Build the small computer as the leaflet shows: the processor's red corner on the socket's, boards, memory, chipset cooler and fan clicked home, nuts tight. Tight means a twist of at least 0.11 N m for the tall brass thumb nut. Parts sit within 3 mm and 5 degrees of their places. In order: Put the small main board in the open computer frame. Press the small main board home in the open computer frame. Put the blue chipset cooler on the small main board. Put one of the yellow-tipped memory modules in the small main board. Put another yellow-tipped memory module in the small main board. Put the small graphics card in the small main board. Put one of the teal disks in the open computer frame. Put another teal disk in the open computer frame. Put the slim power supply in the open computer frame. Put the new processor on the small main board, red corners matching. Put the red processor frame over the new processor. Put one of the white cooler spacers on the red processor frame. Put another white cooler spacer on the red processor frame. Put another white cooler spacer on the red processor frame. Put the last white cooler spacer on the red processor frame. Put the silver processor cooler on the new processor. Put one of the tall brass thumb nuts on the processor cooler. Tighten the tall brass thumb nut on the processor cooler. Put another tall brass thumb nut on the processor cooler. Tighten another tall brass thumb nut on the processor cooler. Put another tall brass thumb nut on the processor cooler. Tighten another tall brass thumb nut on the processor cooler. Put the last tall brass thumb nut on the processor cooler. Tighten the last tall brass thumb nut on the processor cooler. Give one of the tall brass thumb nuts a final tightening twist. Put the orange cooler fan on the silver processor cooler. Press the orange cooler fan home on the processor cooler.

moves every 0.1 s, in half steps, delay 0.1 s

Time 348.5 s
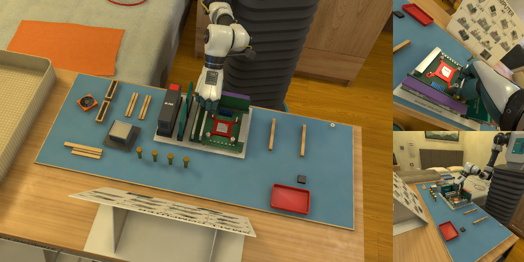C556 R530757445503600500480501402001t515536625i516560625m507544571r490541563l479539557e534733544

hold
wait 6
R501498497
hold
hold
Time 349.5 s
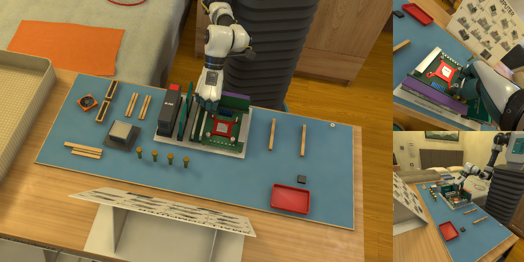C556 R530757445503600500480501402001t515536625i516560625m507544571r490541563l479539557e534733544

hold
R503498501
R504502498503500501500
R506506498505500502500
R504506498503500503500
R502506499
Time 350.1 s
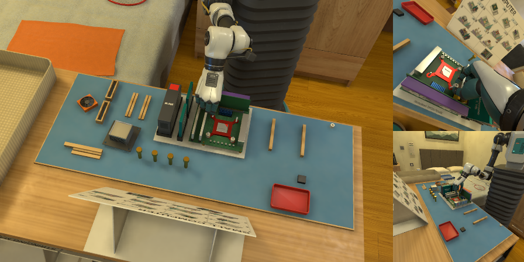C556 R530758444502600502480503402001t515536625i516560625m507544571r490541563l479539557e535733543

R502508499504500500500
R502508499510500498500
R502508499514500496500
R501508497514500496500
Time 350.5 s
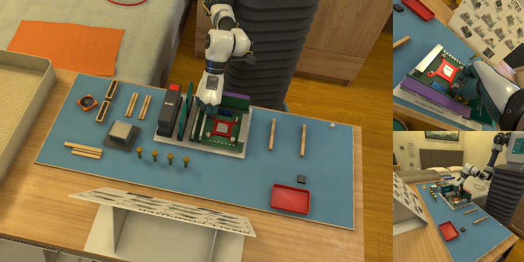C556 R530760444503600507480507402001t515536625i516560625m507544571r490541563l479539557e535733540

R501508497510500498500
R502508499508500499500t501503499i500499499m500500499l500500499
R502508499506500500500
R502506499504500500500i500499500
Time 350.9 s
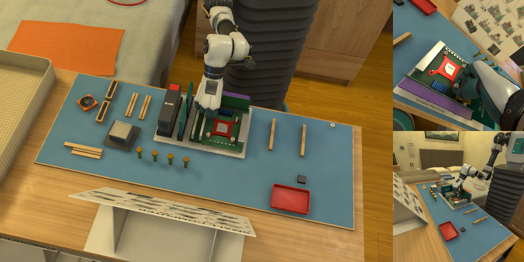C556 R530762444505599514480515403002t515535625i516559625m507544570r490541563l479539557e534732537

R500504500
hold
hold
hold
